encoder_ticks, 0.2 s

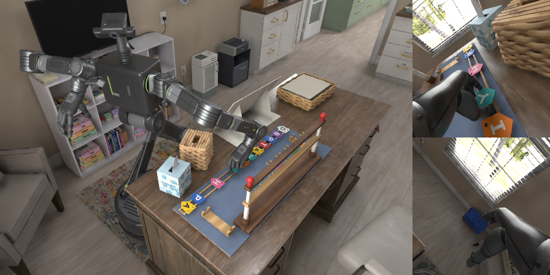R joints 120 7 -86 97 -99 94 -91, 429 77 1149, 0 -1 -100, 100 0 0, 96, tips 15 -12 123, 21 106 124, 4 106 125, -13 107 122, -28 104 102. L joints 101 60 116 89 88 95 17, 59 609 820, -4 -12 -99, -95 31 0, 26, tips 15 -18 124, 15 -74 125, 6 -43 70, -10 -40 62, -21 -39 56. Torso joints 278. Base. Camera 1067 950 1838, -70 -35 -62, -43 90 -1
3417,2127,1069,3147,922,3116,1011,96,15,-12,123,21,106,124,4,106,125,-13,107,122,-28,104,102,3195,2731,3368,3056,3055,3125,2244,26,15,-18,124,15,-74,125,6,-43,70,-10,-40,62,-21,-39,56,278,0,0,2048

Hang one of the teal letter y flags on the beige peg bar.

3417,2128,1069,3147,922,3116,1011,96,15,-12,123,21,106,124,4,106,125,-13,107,122,-28,104,102,3243,2672,3292,3125,3122,3141,2192,11,15,-30,122,16,-63,123,7,-43,67,-10,-40,59,-21,-39,55,278,0,0,2048
